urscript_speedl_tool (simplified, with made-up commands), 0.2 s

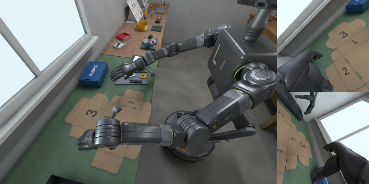R -120 536 593, -67 74 0, -57 -51 -65, 96, tips 15 -12 123, 21 106 124, 4 106 125, -13 107 122, -28 104 102. L -170 543 190, 7 100 -2, 96 -7 -28, 96, tips 15 12 123, 21 -106 124, 4 -106 125, -13 -107 122, -28 -104 102. Base. Camera 1489, 0 74 67, 100 0 0

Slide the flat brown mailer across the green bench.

right: speedl(in_tool([0.016, -0.037, 0.010, 0.86, 0.56, 0.75]), a=5)
right: rq_move(0)
right: set_thumb([0.000, 0.000, 0.000])
right: set_index([0.000, 0.000, 0.000])
right: set_middle([0.000, 0.000, 0.000])
right: set_ring([0.000, 0.000, 0.000])
right: set_little([0.000, 0.000, 0.000])
left: speedl(in_tool([-0.007, 0.000, 0.004, 0.00, 0.00, 0.00]), a=5)
left: rq_move(0)
left: set_thumb([0.000, 0.000, 0.000])
left: set_index([0.000, 0.000, 0.000])
left: set_middle([0.000, 0.000, 0.000])
left: set_ring([0.000, 0.000, 0.000])
left: set_little([0.000, 0.000, 0.000])
set_base([0.000, 0.000, 0.00])
